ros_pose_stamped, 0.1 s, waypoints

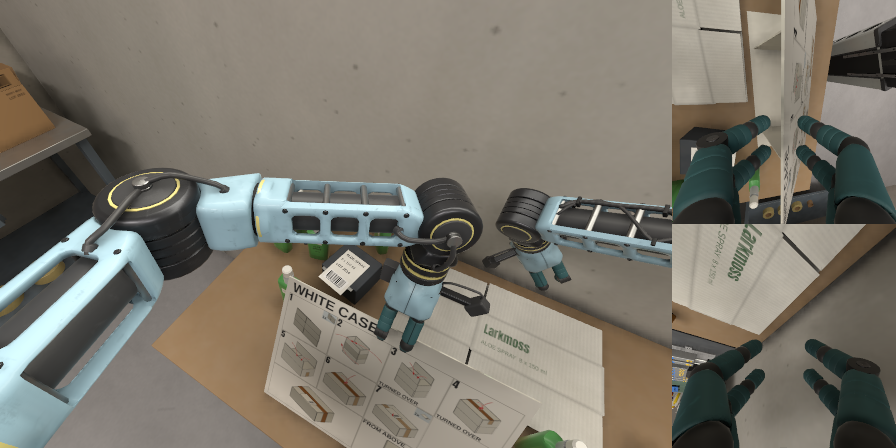R 480 -429 203, 8 -57 -82, 99 14 0, 43, tips 19 -30 131, 19 30 131, -19 30 131, -19 -30 132. L 323 -100 275, -18 10 -98, -86 47 21, 27, tips 19 22 131, 19 -22 131, -19 -22 131, -19 22 131. Base. Head 0 49. Camera 133 -3 741, 66 0 -75, 0 -100 0
right_pose: {position: {x: 0.4801, y: -0.4287, z: 0.2035}, orientation: {x: 0.624, y: 0.721, z: -0.196, w: 0.228}}
right_gripper: {position: 0.0433}
right_thumb: {thumb_x: 0.0187, thumb_y: -0.0300, thumb_z: 0.1309}
right_index: {index_x: 0.0186, index_y: 0.0296, index_z: 0.1310}
right_middle: {middle_x: -0.0186, middle_y: 0.0298, middle_z: 0.1310}
right_ring: {ring_x: -0.0186, ring_y: -0.0300, ring_z: 0.1316}
left_pose: {position: {x: 0.3228, y: -0.1004, z: 0.2746}, orientation: {x: 0.507, y: -0.855, z: -0.091, w: 0.053}}
left_gripper: {position: 0.0272}
left_thumb: {thumb_x: 0.0186, thumb_y: 0.0215, thumb_z: 0.1308}
left_index: {index_x: 0.0186, index_y: -0.0218, index_z: 0.1309}
left_middle: {middle_x: -0.0186, middle_y: -0.0222, middle_z: 0.1306}
left_ring: {ring_x: -0.0186, ring_y: 0.0217, ring_z: 0.1309}
base: {forward: 0.0000, left: 0.0000, turn_left: 0.000}
head: {pan: 0.001, tilt: 0.850}

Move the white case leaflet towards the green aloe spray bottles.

right_pose: {position: {x: 0.4800, y: -0.4289, z: 0.2035}, orientation: {x: 0.623, y: 0.722, z: -0.199, w: 0.226}}
right_gripper: {position: 0.0443}
right_thumb: {thumb_x: 0.0187, thumb_y: -0.0296, thumb_z: 0.1304}
right_index: {index_x: 0.0186, index_y: 0.0295, index_z: 0.1309}
right_middle: {middle_x: -0.0186, middle_y: 0.0292, middle_z: 0.1312}
right_ring: {ring_x: -0.0186, ring_y: -0.0293, ring_z: 0.1314}
left_pose: {position: {x: 0.3181, y: -0.0974, z: 0.2489}, orientation: {x: 0.507, y: -0.855, z: -0.089, w: 0.057}}
left_gripper: {position: 0.0179}
left_thumb: {thumb_x: 0.0186, thumb_y: 0.0175, thumb_z: 0.1308}
left_index: {index_x: 0.0186, index_y: -0.0168, index_z: 0.1309}
left_middle: {middle_x: -0.0186, middle_y: -0.0182, middle_z: 0.1306}
left_ring: {ring_x: -0.0186, ring_y: 0.0155, ring_z: 0.1309}
base: {forward: -0.0001, left: 0.0000, turn_left: 0.000}
head: {pan: -0.016, tilt: 0.848}
